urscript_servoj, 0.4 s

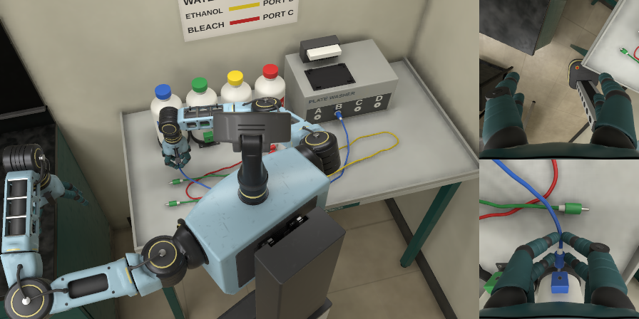R joints 69 14 -80 70 67 -86 -11, 535 -47 55, 4 -1 -100, 41 91 0, 0, tips 18 -6 131, 19 10 131, -19 14 130, -19 -12 130. L joints 99 77 -74 108 -80 112 -56, 409 367 316, 0 0 -100, 0 -100 0, 112, tips 19 66 131, 19 -66 131, -19 -66 131, -19 66 131. Torso joints 769. Base. Camera -389 349 1325, 50 -35 -79, -62 -79 -4
servoj([1.2011, 0.2492, -1.3994, 1.2212, 1.1686, -1.5037, -0.1969]) # right
rq_move(255) # right
set_thumb([0.018, -0.006, 0.131]) # right
set_index([0.019, 0.010, 0.131]) # right
set_middle([-0.019, 0.014, 0.130]) # right
set_ring([-0.019, -0.012, 0.130]) # right
servoj([1.7251, 1.3376, -1.2986, 1.8838, -1.3986, 1.9594, -0.9861]) # left
rq_move(0) # left
set_thumb([0.019, 0.066, 0.131]) # left
set_index([0.019, -0.066, 0.131]) # left
set_middle([-0.019, -0.066, 0.131]) # left
set_ring([-0.019, 0.066, 0.131]) # left
set_torso([0.769])
set_base([0.000, 0.000, 0.0000])

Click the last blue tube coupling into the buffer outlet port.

servoj([1.2136, 0.2364, -1.3961, 1.1525, 1.1657, -1.4849, -0.2740]) # right
set_thumb([0.018, 0.028, 0.107]) # right
set_index([0.019, -0.033, 0.093]) # right
set_middle([-0.019, -0.029, 0.097]) # right
set_ring([-0.019, 0.029, 0.097]) # right
set_base([0.000, 0.000, 0.0001])
